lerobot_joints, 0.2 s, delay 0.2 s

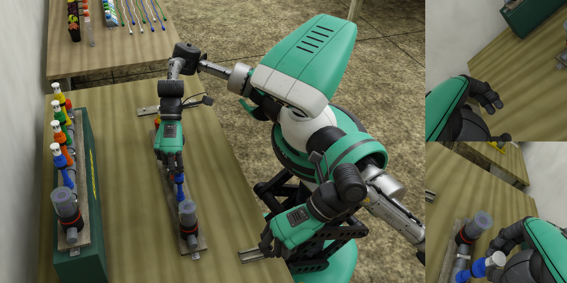R joints 125 51 -83 112 106 -65 5, 496 -52 181, 0 5 -100, 50 86 4, 7, tips 14 35 123, 25 58 124, 6 57 124, -10 43 56, -22 42 51. L joints -14 88 77 122 102 -93 19, 418 334 243, 0 0 -100, -97 25 0, 35, tips 15 -22 124, 24 -72 125, 6 -72 125, -10 -40 66, -22 -39 59. Torso joints 116. Base. Camera 783 713 1001, -34 -66 -67, -88 47 -1
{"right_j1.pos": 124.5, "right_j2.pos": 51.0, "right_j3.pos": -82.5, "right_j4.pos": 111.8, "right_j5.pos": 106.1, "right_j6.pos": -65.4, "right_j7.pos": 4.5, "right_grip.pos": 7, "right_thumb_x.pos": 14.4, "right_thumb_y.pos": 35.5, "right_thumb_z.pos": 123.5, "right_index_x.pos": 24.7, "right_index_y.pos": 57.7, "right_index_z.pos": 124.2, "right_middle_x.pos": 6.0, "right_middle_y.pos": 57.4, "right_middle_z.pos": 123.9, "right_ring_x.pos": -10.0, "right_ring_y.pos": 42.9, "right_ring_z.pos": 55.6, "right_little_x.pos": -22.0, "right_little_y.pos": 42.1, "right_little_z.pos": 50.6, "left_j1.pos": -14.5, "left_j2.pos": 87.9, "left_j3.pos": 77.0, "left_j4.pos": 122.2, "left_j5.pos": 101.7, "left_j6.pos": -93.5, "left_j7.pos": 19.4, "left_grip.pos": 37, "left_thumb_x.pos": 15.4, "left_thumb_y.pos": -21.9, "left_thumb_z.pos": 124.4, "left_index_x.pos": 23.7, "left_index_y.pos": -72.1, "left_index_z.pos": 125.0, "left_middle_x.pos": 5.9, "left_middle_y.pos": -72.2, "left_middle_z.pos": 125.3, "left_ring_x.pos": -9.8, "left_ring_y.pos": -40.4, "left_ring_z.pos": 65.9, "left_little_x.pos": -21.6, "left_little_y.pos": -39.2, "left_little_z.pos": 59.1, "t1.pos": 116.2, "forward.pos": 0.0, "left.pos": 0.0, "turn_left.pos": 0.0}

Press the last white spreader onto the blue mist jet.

{"right_j1.pos": 125.0, "right_j2.pos": 50.4, "right_j3.pos": -81.8, "right_j4.pos": 111.1, "right_j5.pos": 106.9, "right_j6.pos": -66.8, "right_j7.pos": 4.6, "right_grip.pos": 0, "right_thumb_x.pos": 17.7, "right_thumb_y.pos": 57.1, "right_thumb_z.pos": 114.7, "right_index_x.pos": 21.7, "right_index_y.pos": 48.1, "right_index_z.pos": 120.7, "right_middle_x.pos": 5.8, "right_middle_y.pos": 47.3, "right_middle_z.pos": 119.9, "right_ring_x.pos": -9.9, "right_ring_y.pos": 42.4, "right_ring_z.pos": 56.0, "right_little_x.pos": -21.4, "right_little_y.pos": 41.3, "right_little_z.pos": 51.0, "left_j1.pos": -14.4, "left_j2.pos": 88.0, "left_j3.pos": 77.1, "left_j4.pos": 122.1, "left_j5.pos": 101.8, "left_j6.pos": -93.5, "left_j7.pos": 19.4, "left_grip.pos": 37, "left_thumb_x.pos": 15.2, "left_thumb_y.pos": -21.2, "left_thumb_z.pos": 124.3, "left_index_x.pos": 23.9, "left_index_y.pos": -72.7, "left_index_z.pos": 125.1, "left_middle_x.pos": 5.9, "left_middle_y.pos": -71.6, "left_middle_z.pos": 125.8, "left_ring_x.pos": -9.9, "left_ring_y.pos": -40.4, "left_ring_z.pos": 65.4, "left_little_x.pos": -21.5, "left_little_y.pos": -39.2, "left_little_z.pos": 59.1, "t1.pos": 116.1, "forward.pos": 0.1, "left.pos": 0.0, "turn_left.pos": 0.0}
